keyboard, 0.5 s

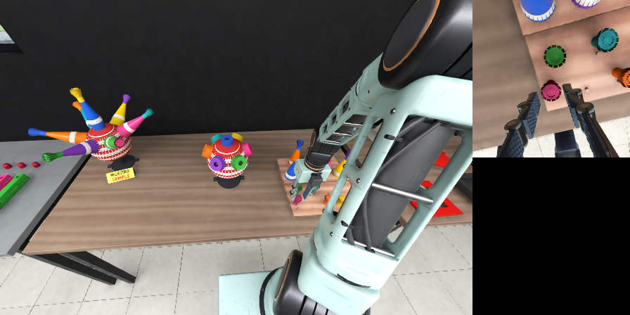R 253 600 382, 0 100 0, 100 0 7, 40. Base. Camera 660, 0 71 70, 100 0 0

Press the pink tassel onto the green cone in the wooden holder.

> f19 w1 x24
